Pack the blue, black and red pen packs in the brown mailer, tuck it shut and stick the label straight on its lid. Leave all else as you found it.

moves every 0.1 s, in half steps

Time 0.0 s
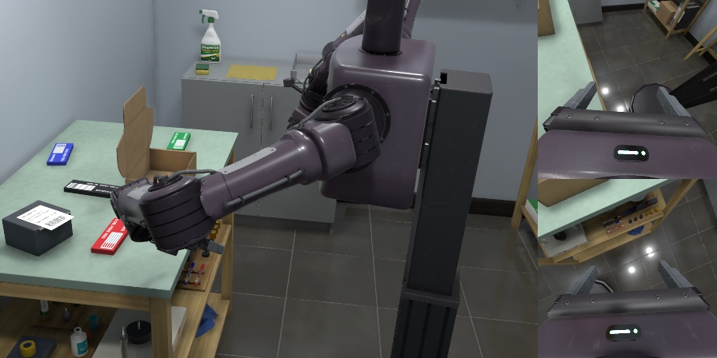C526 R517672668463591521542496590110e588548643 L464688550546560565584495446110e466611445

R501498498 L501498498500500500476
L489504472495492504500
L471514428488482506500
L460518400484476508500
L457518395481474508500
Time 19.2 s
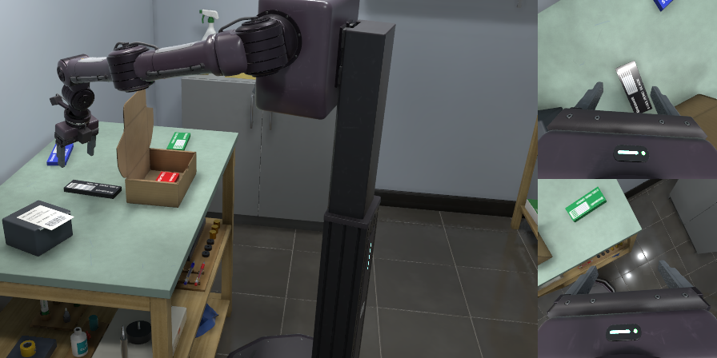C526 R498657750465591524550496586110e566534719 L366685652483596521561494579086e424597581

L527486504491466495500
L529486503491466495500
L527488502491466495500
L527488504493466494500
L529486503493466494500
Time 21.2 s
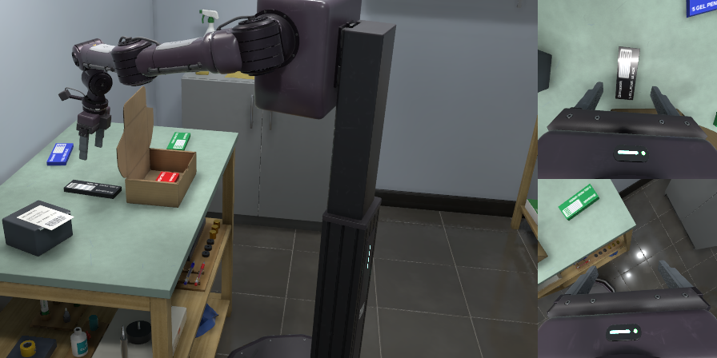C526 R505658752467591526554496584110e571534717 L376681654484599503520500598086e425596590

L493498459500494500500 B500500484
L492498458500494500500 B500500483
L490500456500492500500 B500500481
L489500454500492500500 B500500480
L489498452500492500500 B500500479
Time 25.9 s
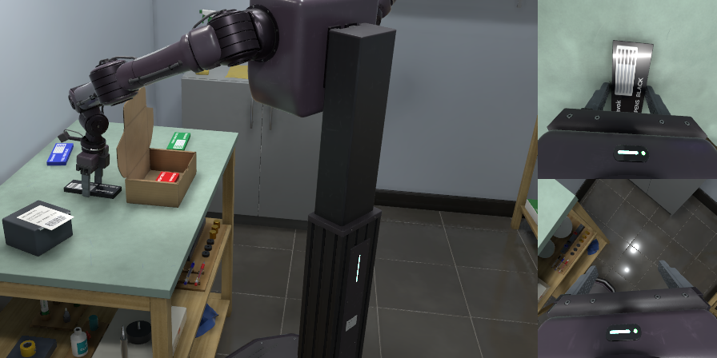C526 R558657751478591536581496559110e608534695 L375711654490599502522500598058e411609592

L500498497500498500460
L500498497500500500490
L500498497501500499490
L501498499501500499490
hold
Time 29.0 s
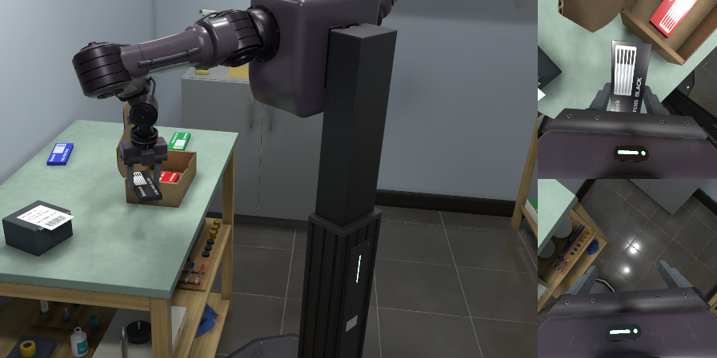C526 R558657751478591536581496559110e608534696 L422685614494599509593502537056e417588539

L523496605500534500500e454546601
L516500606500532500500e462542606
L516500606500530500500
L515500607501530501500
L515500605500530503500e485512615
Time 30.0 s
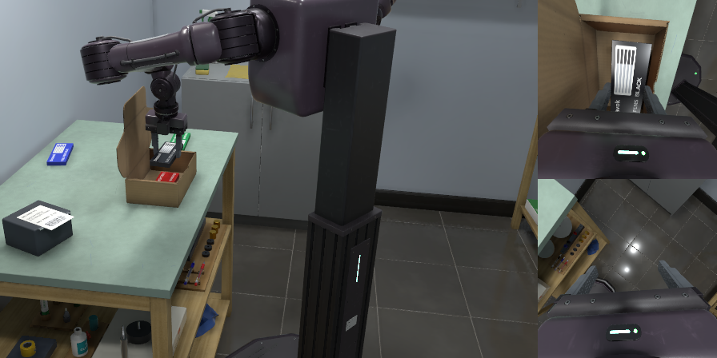C526 R558658752478591536581496559110e608534695 L429685664498599510599503487056e407597590

hold
hold
hold
L500500500
L499500499
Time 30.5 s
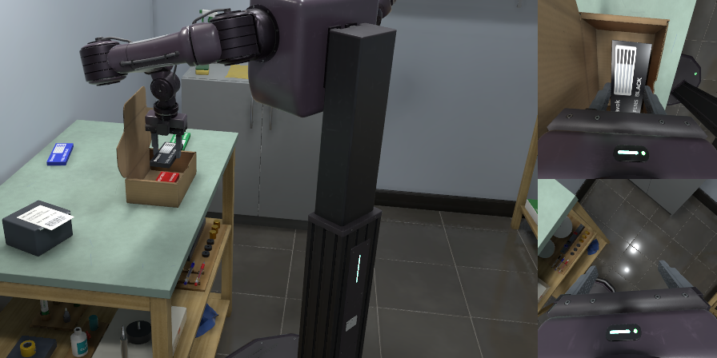C526 R558658751478591536581496559110e608534695 L429685664498599510599503487056e407597589

hold
L499498496
hold
hold
L496536499
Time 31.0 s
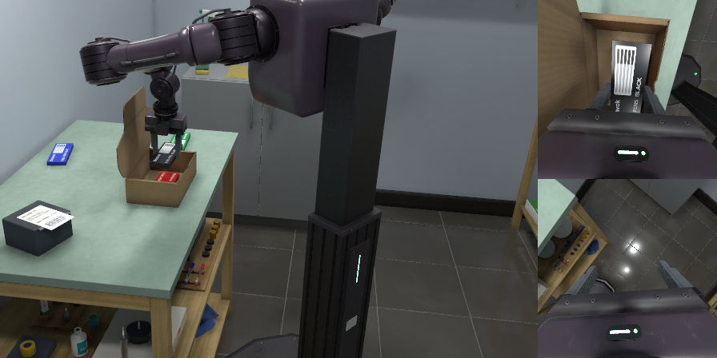C526 R558657751478591536581496559110e608534695 L428685664498599510599503487056e407597589

L493574499
L493586499503500500500
L493578499
L494556497
L499530496501500501520
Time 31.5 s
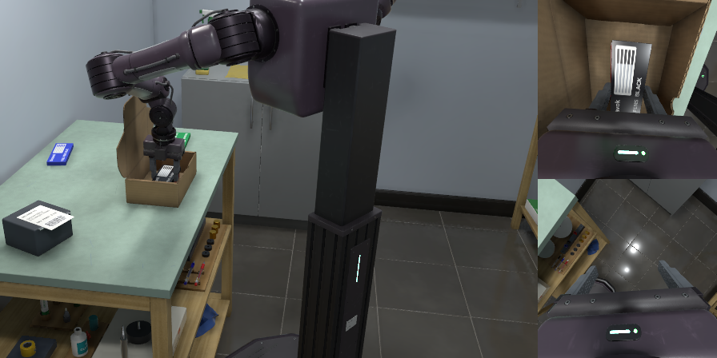C526 R558658751478591536581496559110e608534695 L427704664498599511599503487056e409606591

L501510496
L501502499500500500500
hold
L500500497
hold
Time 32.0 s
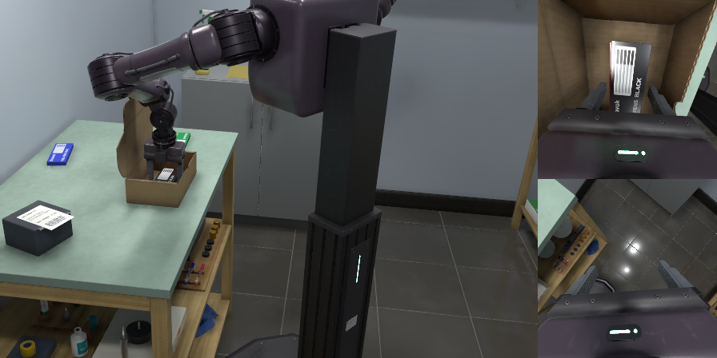C526 R558658751478591536581496559110e608534695 L427707664498599511599504487076e410606591

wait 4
L500498497
hold
hold
L500450497
L503406494500500500510
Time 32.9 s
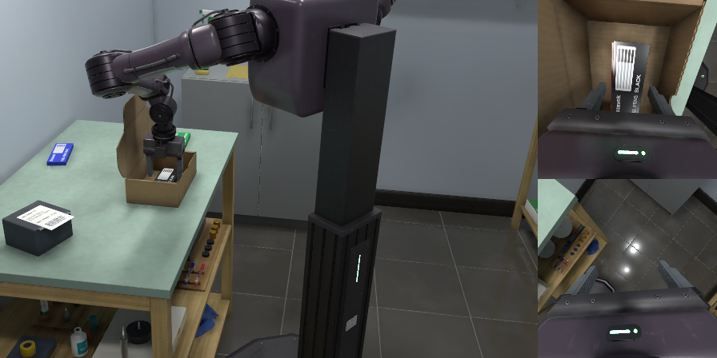C526 R558658751478591536581496559110e608534695 L427699664498599511599504487076e409604590

L514400483
L532418464
L552450445
L563482433
L545498452e498498482
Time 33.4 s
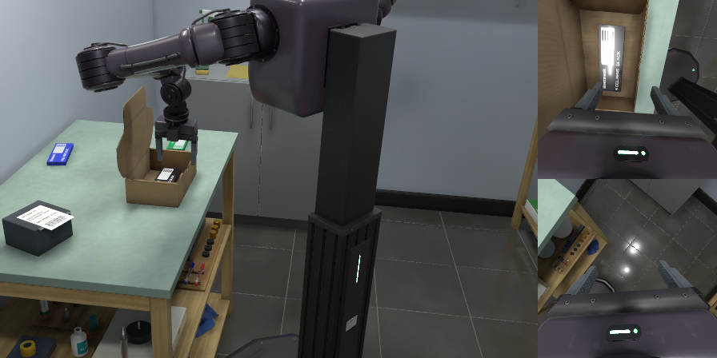C526 R558658751478591536581496559110e608534695 L437685654497599511599504487086e406598582

L517500483
hold
hold
hold
hold
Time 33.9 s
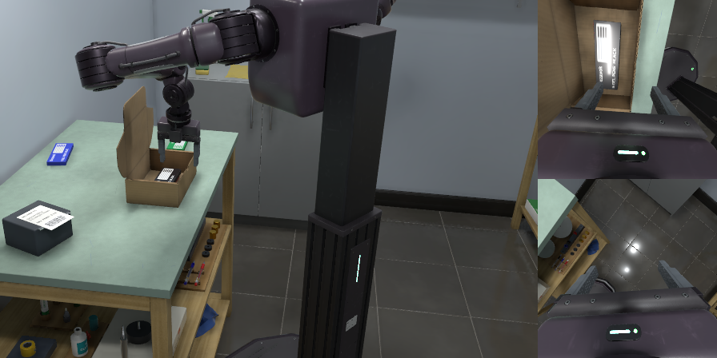C526 R558658751478591536581496559110e608534695 L439685652498599511599504487086e406598582

B502498495
B507493482
B514487465
B520481451
B523477442
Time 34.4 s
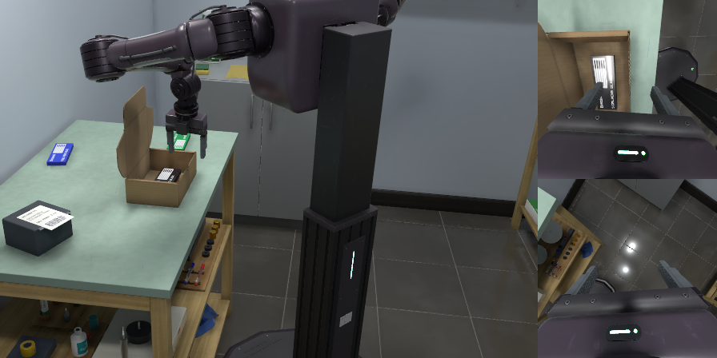C526 R574657756483591539587496549110e616534695 L444685671499599511597503476086e404598601

B524475439
B522477443
B518482454
B512488470
B505495486
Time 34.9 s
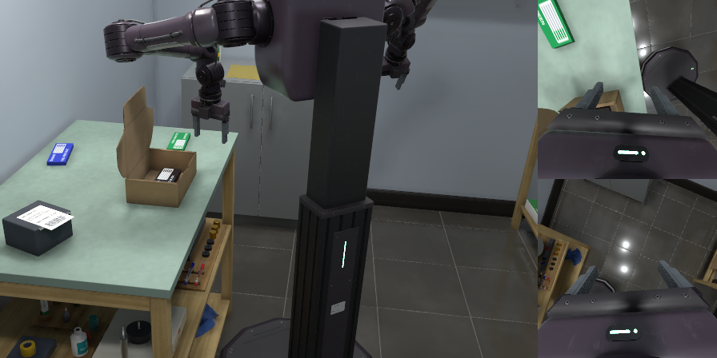C526 R600658761489591540594496534110e631533693 L458685699501599511591504460086e406598640

B505498489
B513495476
B522489458
B529485445
B532484439
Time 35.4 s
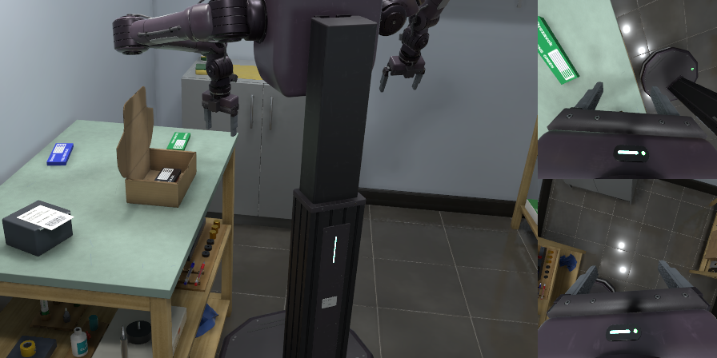C526 R617657761495591542598496520110e638534691 L467685721503599511585503447086e408598666

B531484440
B527486448
B520490462
B510495479
hold
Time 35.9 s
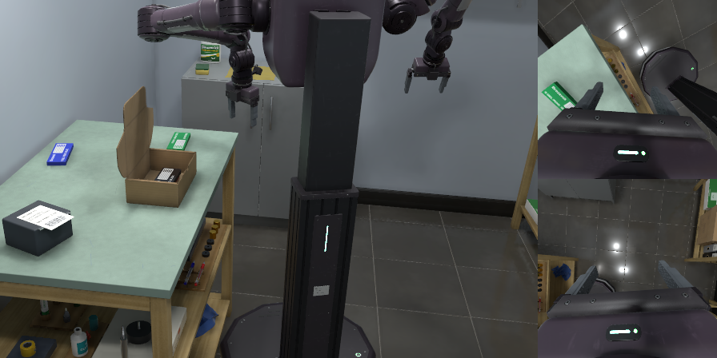C526 R636658760501591542600496505110e646533686 L481685742504599510576504435086e415598700

hold
hold
hold
hold
hold
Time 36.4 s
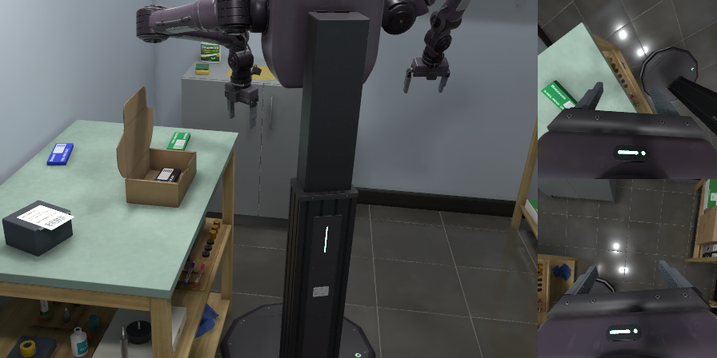C526 R635657760501591542600496505110e646534686 L481685741504599510576504435086e415598700

hold
hold
hold
hold
L454506497502496498500
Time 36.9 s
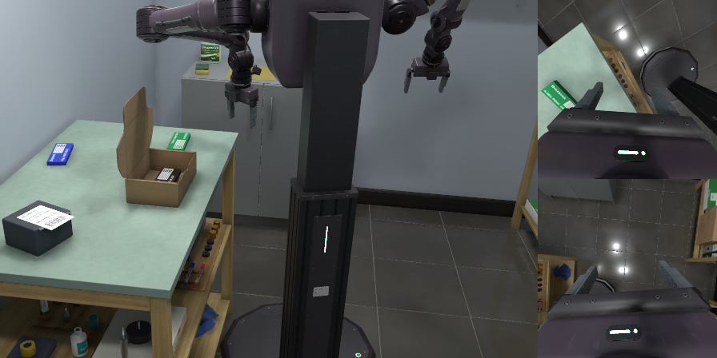C526 R635657760501591542600496505110e646534686 L480685741504599511576504435086e415598700

L409512494504492499500
L390514490505492497500
L390514490505492497500
L392514490504490499500
L393514492504490499500
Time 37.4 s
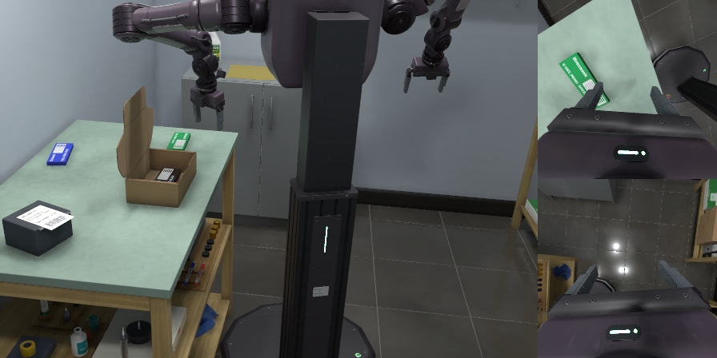C526 R635657760501591542600496505110e646534686 L450689739505599515582505443086e404593678

L395512495507490497500
L395510497507488497500
L393510494507488497500
L393508496507488497500
L392506498507486497500
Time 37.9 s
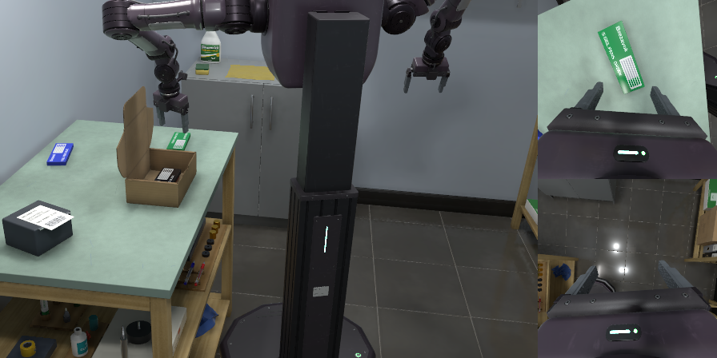C526 R635657760501591542600496505110e646534686 L421692738505598521588506452086e401587661

L394506501509484498500
L393506503509484498500
L396504501509484498500
L394502499509484498500
L393502494509484498500
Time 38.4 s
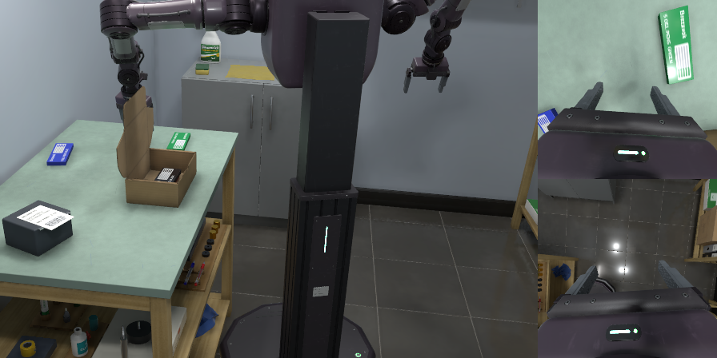C526 R635657760501591542600496505110e646534686 L391694738504595530594506467086e401586656

L394500488509482498500
L396496481509480496500
L400490471511480496500
L404488462511480496500
L406484452511478496500
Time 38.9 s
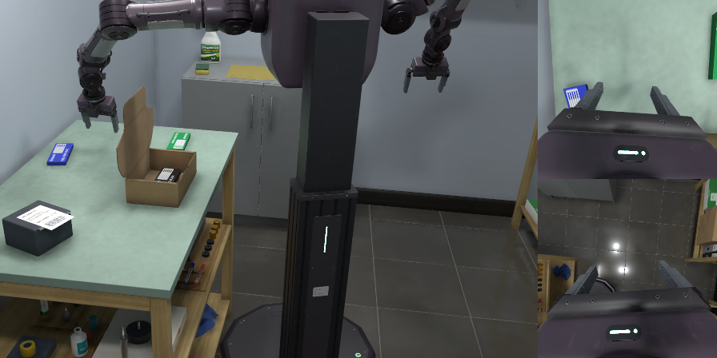C526 R635657760501591542600496505110e646534686 L362692731502592539599504486086e401585654

L409480446511478496500
L414478441513476497500
L417478436513476497500
L420478434511478496500
L422478441511480496500
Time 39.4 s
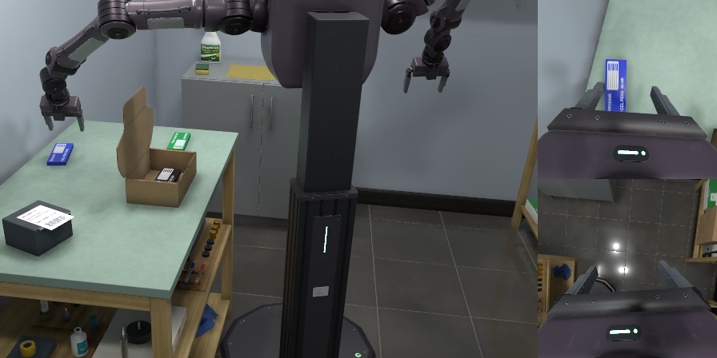C526 R635657760501591542600496505110e646534686 L339687714496587548600500508086e402584650

L454486464506486499500
L488494487
hold
L504498499500500500500
hold
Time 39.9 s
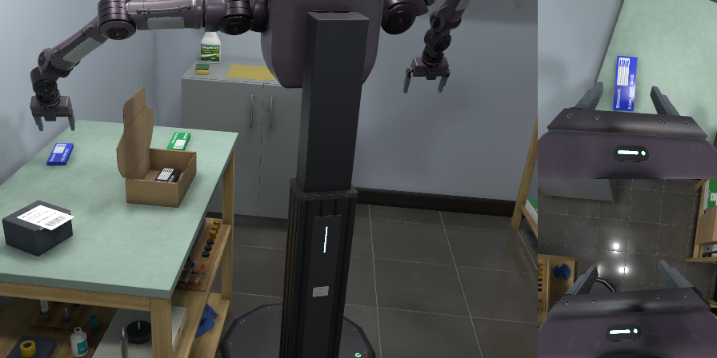C526 R635657760501591542600496505110e646534686 L335686711494587550599500512086e402584650

hold
hold
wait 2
L506498501
hold
L502496498
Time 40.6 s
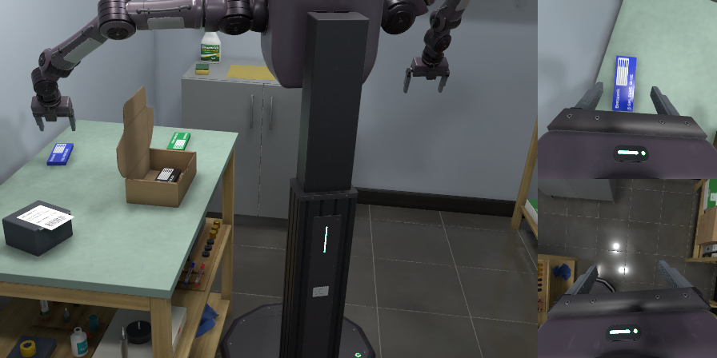C526 R635657760502591542600496505110e646534686 L335686711494587550599500512086e402584650

hold
hold
L497540504
L494582509
L495594515
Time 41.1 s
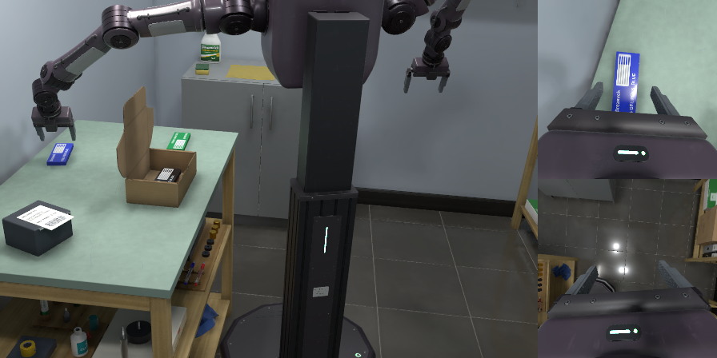C526 R635657760501591542600496505110e646534686 L334697712495587550599500512086e402591656

L495580515
L499558514
L500536510
L501516504
hold
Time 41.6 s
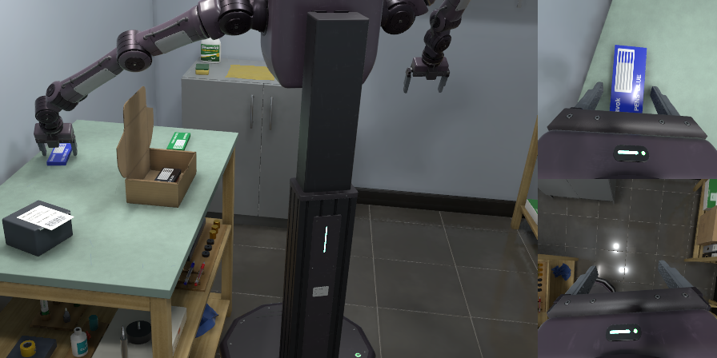C526 R635657760502591542600496505110e646534686 L333709715495587550599500512086e408610668

hold
L502498500500500500460
L502498500500500500460
L502498500500500500460
L502498498502500500460
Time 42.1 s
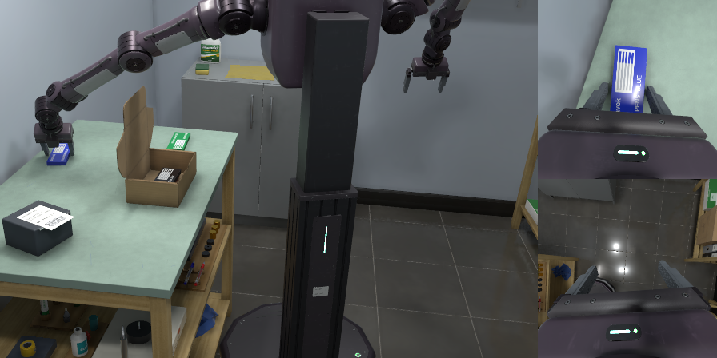C526 R635657760502591542600496505110e646534686 L333709716494587550599500512062e408610669

L502498498502500500460
L503496496500500502460
L502496498500500500490
L502498498500500500490
L504498499500500500490
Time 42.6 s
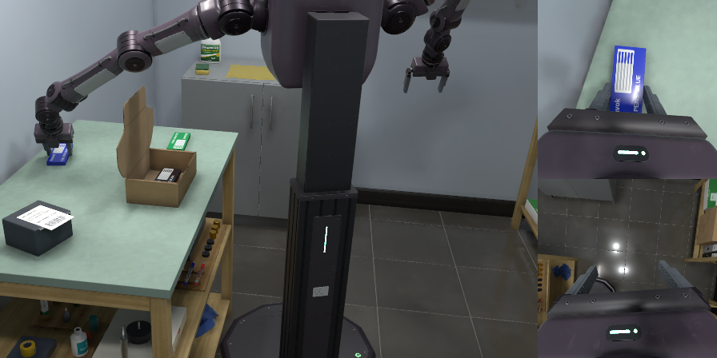C526 R635657760502591542600496505110e646534686 L333710716494586550599500512056e408610668

L502496498
hold
L502498498
hold
hold
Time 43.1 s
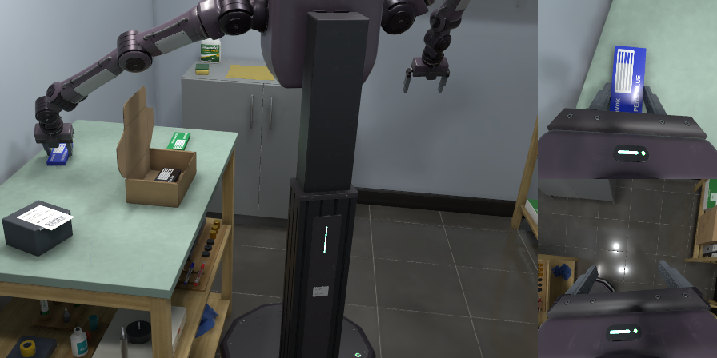C526 R635657760502591542600496505110e646534686 L333710716494586550599500512056e408610668

L506470501500502500500
L511440504500504500500
L517428506500506500500
L546442524500514500500
L575454544500524500500
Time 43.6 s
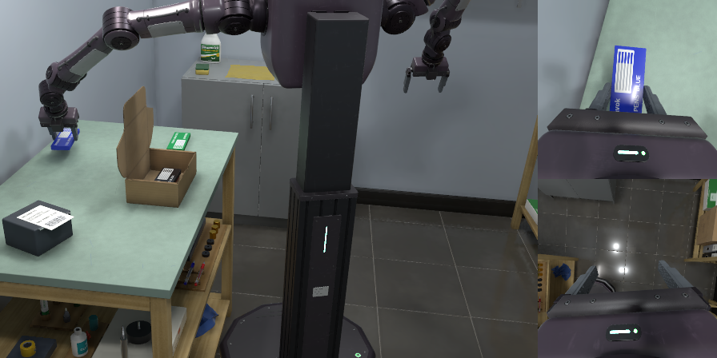C526 R634657760502591542600496505110e646534686 L338697719497586550600500506056e402593659

L591464555500530500500
L593466556500530500500
L591466555500530498500
L591466555500530498500
L591468553500530500500
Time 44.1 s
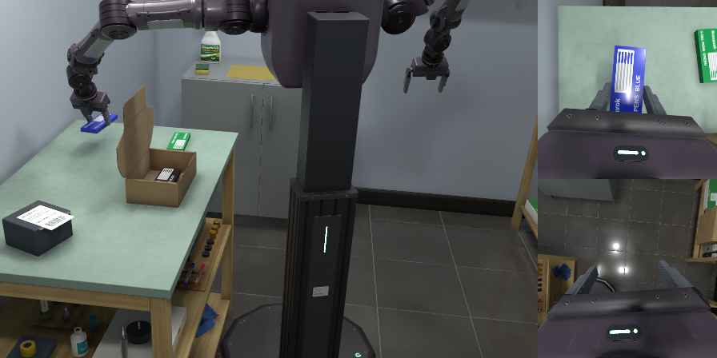C526 R635657760502591542600496505110e646534686 L362688735511586549598500478056e401585654

L591468553500532500500
L591468555500530498500
L591468555500530498500
L591468553500530500500
L591466553500530500500
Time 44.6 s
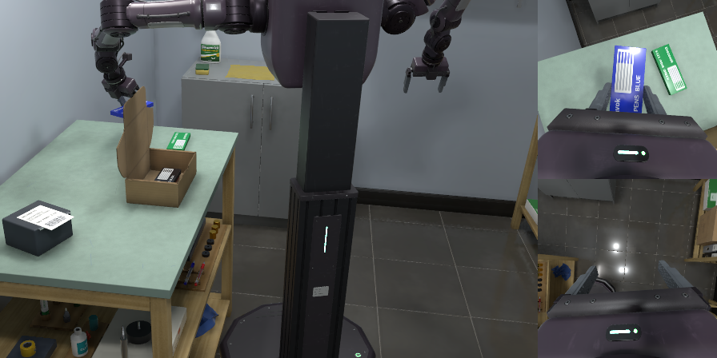C526 R635657760502591542600496505110e646534686 L390679752526586543585500448056e401585659

L589466553500530500500
L589468553500530500500
L591468553500530500500
L586470550500530500500
L555478532500520500500
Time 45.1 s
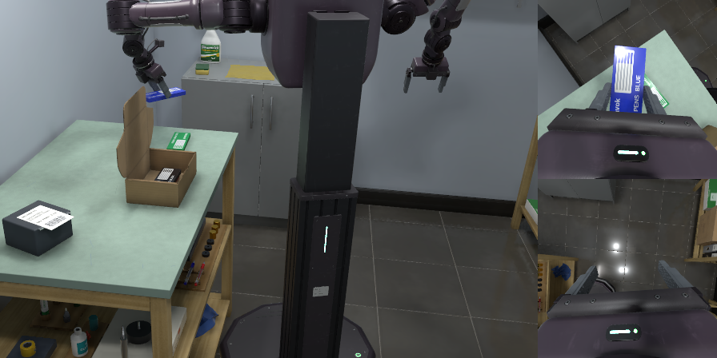C526 R635657760501591542600496505110e646534686 L413671767537587534568500426056e402587671

hold
L501498496500500498500
hold
hold
B500500504
